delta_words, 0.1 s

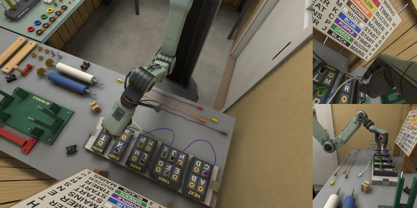R -136 657 160, -18 98 -7, -61 -17 -78, 0, tips 19 42 149, 22 69 151, 9 54 76, -14 52 67. Base. Camera 852, 2 91 41, 100 -2 0

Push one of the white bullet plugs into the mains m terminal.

R right 25 near 40 tipnear 3 tipright 9 open 1t503516495i502483494m500500500r500500500 B500500500
